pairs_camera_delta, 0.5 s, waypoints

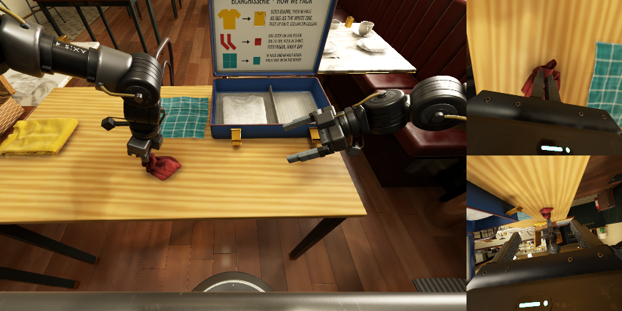R 149 -36 524, -85 28 46, -7 79 -61, 100. L -273 4 624, -31 55 77, 15 -77 61, 5. Base. Head 0 52. Camera 558, 0 -61 -79

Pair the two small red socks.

R: position x=+0 y=+1 z=+0 rotation rx=-0.3 ry=+0.1 rz=-0.1 | L: position x=+16 y=+8 z=+3 rotation rx=+3.4 ry=-13.5 rz=+14.1 grip=-5 | base forward=+0 left=+0 turn_left=+0.0
